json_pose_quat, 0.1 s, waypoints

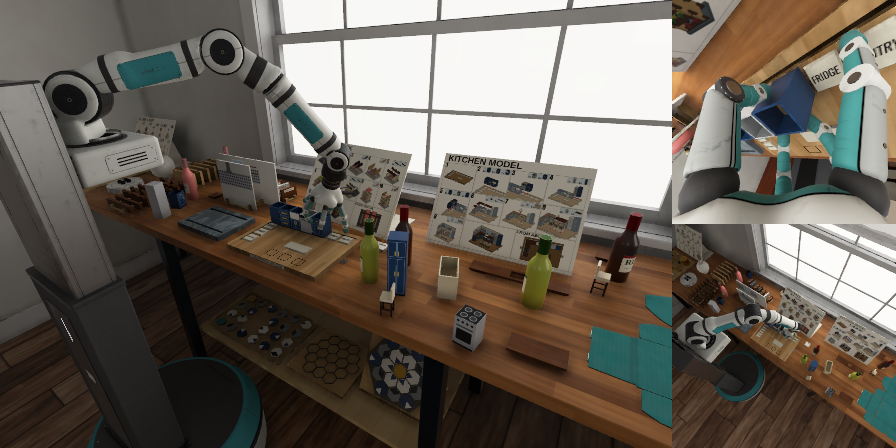R 538 -317 77, 3 37 -93, -100 2 -3, 54, tips 0 -36 147, 89 -29 145, 20 27 146, -21 28 146, -99 -32 140. Base. Camera -323 -1030 614, 71 54 -45, 58 -81 -6
{"arm": {"position": [0.538, -0.317, 0.077], "rotation": [0.146, -0.688, 0.700, 0.124], "gripper": 0.054, "thumb": [0.000, -0.036, 0.147], "index": [0.089, -0.029, 0.145], "middle": [0.020, 0.027, 0.146], "ring": [-0.021, 0.028, 0.146], "little": [-0.099, -0.032, 0.140]}, "base": [0.000, 0.000, 0.000]}

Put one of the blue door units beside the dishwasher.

{"arm": {"rotation": [0.140, -0.690, 0.699, 0.124], "gripper": 0.061, "thumb": [0.000, -0.040, 0.147], "index": [0.089, -0.029, 0.146], "middle": [0.023, 0.031, 0.146], "ring": [-0.024, 0.031, 0.146], "little": [-0.100, -0.032, 0.140]}}
